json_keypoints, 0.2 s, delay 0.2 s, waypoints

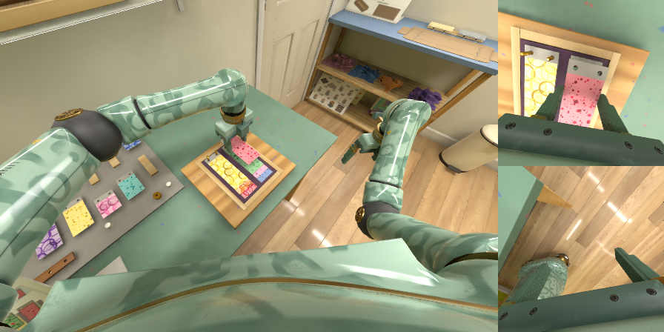R 439 -457 15, 0 0 -100, 0 -100 0, 110. L 503 -4 85, 0 0 -100, 64 -77 0, 57. Base. Camera 144 -8 532, 51 -6 -86, -11 -99 0
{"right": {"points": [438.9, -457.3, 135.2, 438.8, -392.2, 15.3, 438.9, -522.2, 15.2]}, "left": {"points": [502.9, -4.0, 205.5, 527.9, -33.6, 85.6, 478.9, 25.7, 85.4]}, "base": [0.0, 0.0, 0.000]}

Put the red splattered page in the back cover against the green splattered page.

{"right": {"points": [439.0, -457.4, 136.2, 438.9, -392.3, 16.2, 439.0, -522.3, 16.2]}, "left": {"points": [503.2, -3.5, 195.9, 524.4, -28.8, 75.7, 481.8, 22.8, 76.0]}}
